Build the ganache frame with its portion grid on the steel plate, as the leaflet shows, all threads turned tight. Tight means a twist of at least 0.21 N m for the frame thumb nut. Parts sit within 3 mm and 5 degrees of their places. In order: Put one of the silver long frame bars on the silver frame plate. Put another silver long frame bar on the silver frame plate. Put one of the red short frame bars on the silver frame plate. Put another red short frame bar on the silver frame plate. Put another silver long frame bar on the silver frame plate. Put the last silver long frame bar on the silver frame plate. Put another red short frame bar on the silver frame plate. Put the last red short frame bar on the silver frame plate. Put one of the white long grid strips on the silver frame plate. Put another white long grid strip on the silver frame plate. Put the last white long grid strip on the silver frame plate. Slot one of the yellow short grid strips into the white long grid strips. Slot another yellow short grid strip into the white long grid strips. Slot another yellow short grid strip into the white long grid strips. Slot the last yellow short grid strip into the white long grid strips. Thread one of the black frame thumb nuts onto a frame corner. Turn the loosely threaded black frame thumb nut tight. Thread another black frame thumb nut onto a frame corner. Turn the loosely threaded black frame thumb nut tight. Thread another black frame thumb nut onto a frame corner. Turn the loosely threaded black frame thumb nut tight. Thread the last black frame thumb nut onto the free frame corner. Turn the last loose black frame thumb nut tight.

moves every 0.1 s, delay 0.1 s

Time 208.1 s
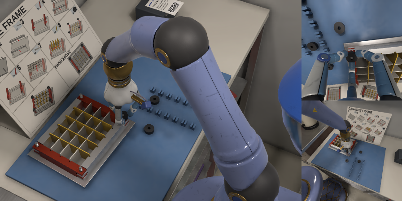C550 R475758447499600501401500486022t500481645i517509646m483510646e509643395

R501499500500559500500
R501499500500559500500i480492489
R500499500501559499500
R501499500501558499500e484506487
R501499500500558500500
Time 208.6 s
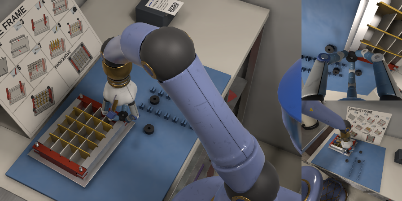C550 R475759447500600501441500581022t500481645i517509646m483510646e502645390

R501499500500559500500
R501499501501559500500
R501499500501559500500i479493489m518487489
R501499500501559500500e484509487
R500499500500559500500
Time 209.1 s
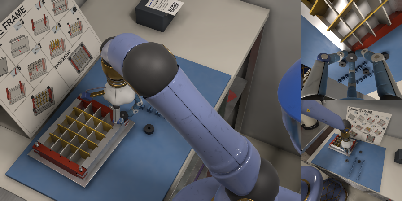C550 R474759447500600500534500594022t500481645i517508646m484510646e496648385

R500499500500559500500i478495489
R500499500501559500500
R500499500501559500500i477498489m516484489
R501499500501559500500e483515487
R501499501500559500500i476498488m512479489
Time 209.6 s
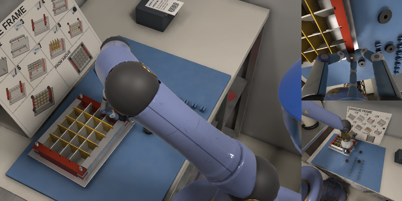C550 R474759447500600500599500515022t500481645i518507646m487515645e488653379

R500499501500556500500i477498489m510478490
R499500498500478500500m509475490
Ri481502492m508472489
hold
Ri487498494m513477488
